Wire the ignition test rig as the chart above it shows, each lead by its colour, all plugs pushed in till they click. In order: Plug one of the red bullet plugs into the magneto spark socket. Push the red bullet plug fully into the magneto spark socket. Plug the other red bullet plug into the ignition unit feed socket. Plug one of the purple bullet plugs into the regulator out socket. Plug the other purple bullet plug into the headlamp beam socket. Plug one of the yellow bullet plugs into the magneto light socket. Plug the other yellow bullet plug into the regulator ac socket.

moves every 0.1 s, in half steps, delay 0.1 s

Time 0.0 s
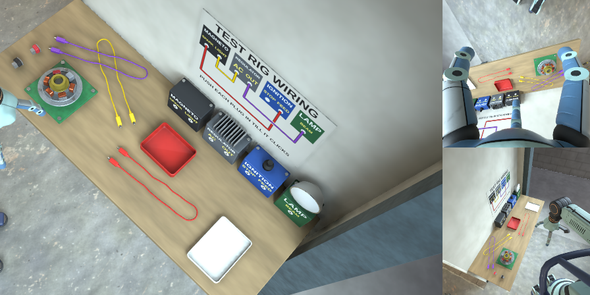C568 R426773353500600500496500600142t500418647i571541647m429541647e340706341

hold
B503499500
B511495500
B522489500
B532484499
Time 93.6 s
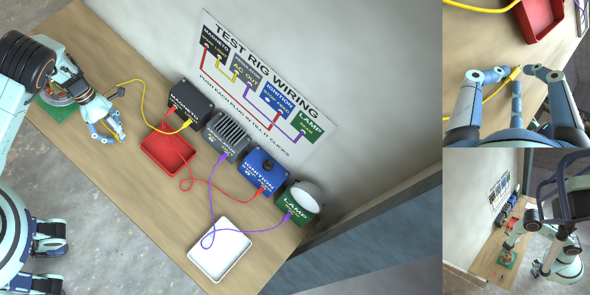C568 R481866388555571456472466410026t500480645i519511647m482512646e439743378

Rt500497502m498499501
Rt500496503
R499510496t500498501i496498498m500497500
R497510499t500509496i483490491m514490492
Rt500519490i472483482m526483483
R497510499t500525485i468481474m531481474
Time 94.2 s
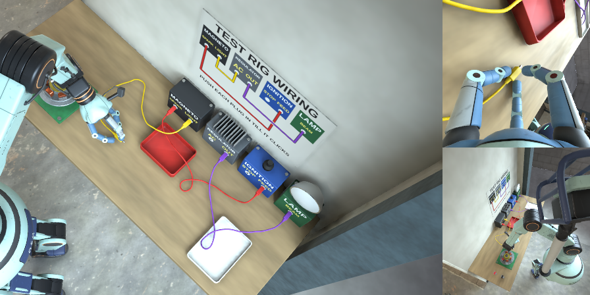C568 R481867388555571456472466410010t500486643i509506642m489508643e439744379

Ri477486481m527483477
R500508500m526483478
Ri479488483m525482478
Ri479488484
hold
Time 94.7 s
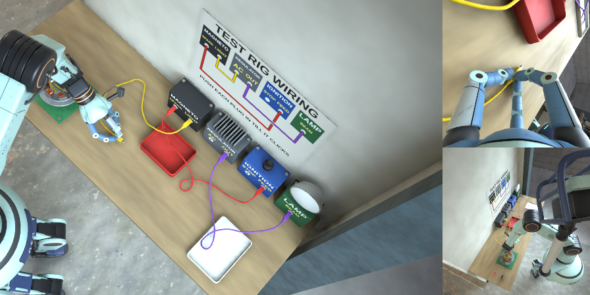C568 R481867388555570455472465411005t500487643i505503639m491508642e438744379

hold
R500494500
R499476498501496502500i480489485m525480477
R502458495501486497500i483490487
R506446492502476493500t500519489i487492490m522483481
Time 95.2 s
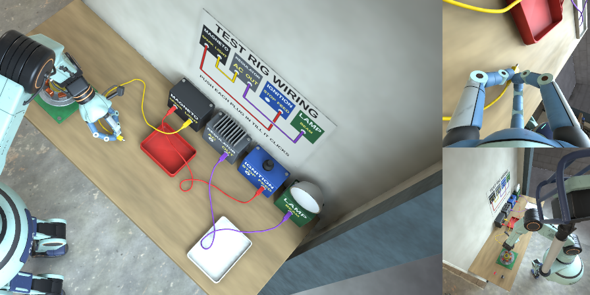C568 R481863388556571457475465410000t500489642i498499636m495509642e438742377

R509446488503470490500t500516492i490494494m517484485
R512456487505468490500t500519489i487493490m520482481
R514472491504472492500t500497504i511506511m494497505
R509488495t500498503i510506510
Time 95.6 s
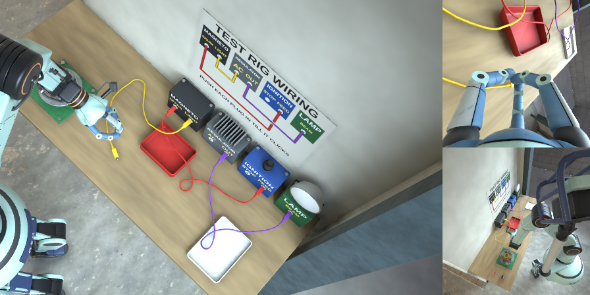C568 R484852386570567475496469405001t500488644i498499637m494509643e434730367

Rt500501502i509505509m496496503
Rt500504500i502502504m502496500
R500500500t500504500i498499501m504497500
Rt500504500m504498500
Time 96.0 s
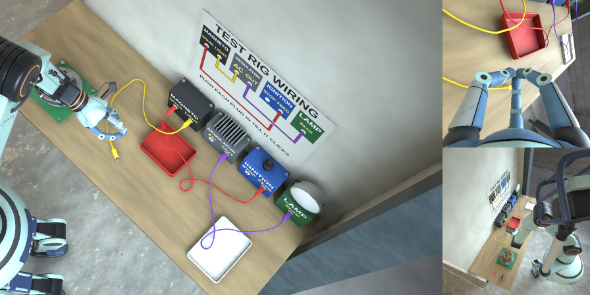C568 R485852386570567476496469405003t500489646i506503647m491505646e434730367

Rt500501500i502502500m501500500
R498504501500508500500
R494508502498516501500t500497500i504503499m497502499
R492510501497524499500
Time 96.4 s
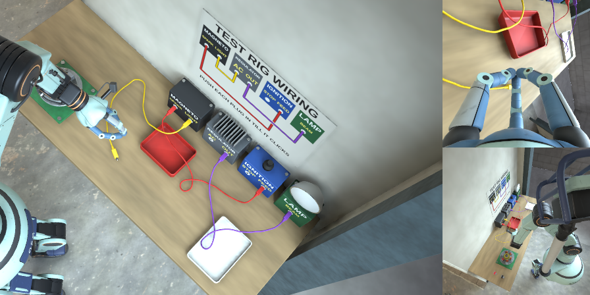C568 R484852385569567473492469405002t500491646i508505647m492505647e434731367

R492512501497530499500t500496500i504502500m496502500
R492514501498534501500t500497500i504502500
R492512501499534503500t500496500i505502500m496502500
R492512501501534504500m497502500
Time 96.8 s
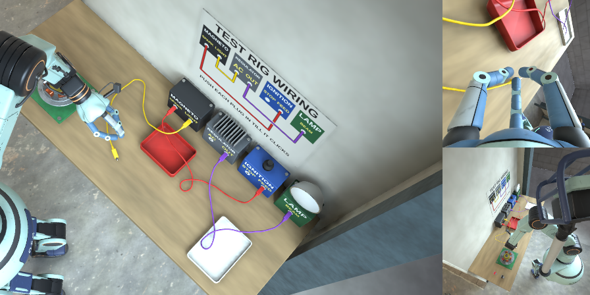C568 R482855385561566457471468410012t500486646i512507646m488507646e435736372

R494512500501534504500t500496500i504502500m496503500
R494510500499534504500t500497500
R494512502500532506500t500496500i503502500m496502500
R494510502502532506500
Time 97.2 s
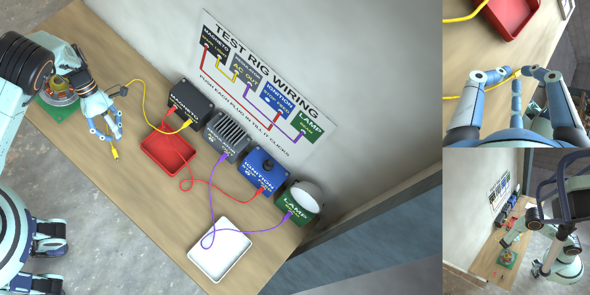C568 R480858385544569442448467421022t500481646i516509646m484510646e439742376

R496510499502532506500t500497500i503502500m497501500
R496508499500526506500
R497506499499520504500
R498504501501510502500
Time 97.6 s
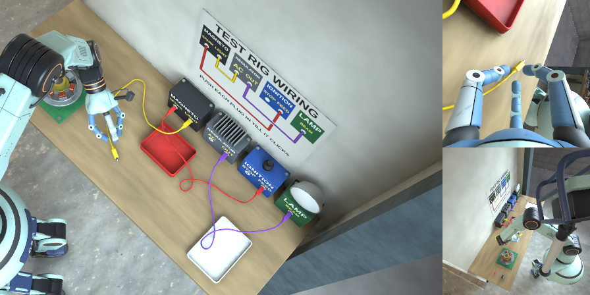C568 R479859385530570435436465432027t500478646i519511646m481511646e442745377

hold
hold
hold
R503504484
R504508469
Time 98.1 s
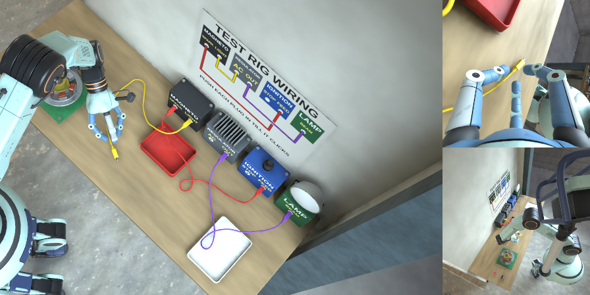C568 R478860385528571435434465434028t500478646i519511646m481511646e443745377

R506512464500502500500
R507518466
R505522477
R502522489
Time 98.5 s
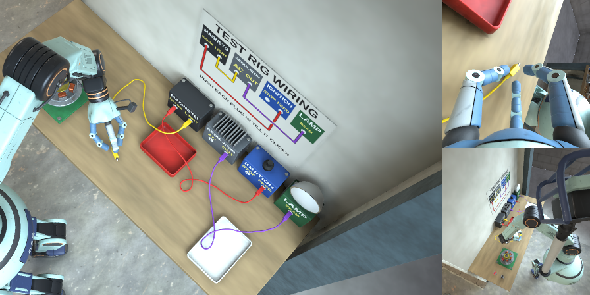C568 R479863377527571435433465434028t500478646i519511646m481511646e445745375

R501512496
R499504498
hold
hold
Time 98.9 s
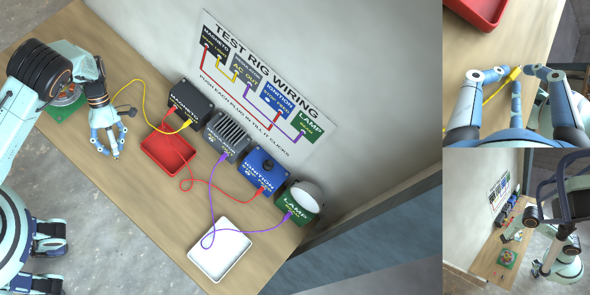C568 R480865376527571435433465434028t500479646i519511646m481511646e446746376

R500502500t500502500i497498500m503499500
R499504503t500505498i493496497m507496497
R499506503t500516492i480488488m521488488
R500506500t500526485i469482477m531482476
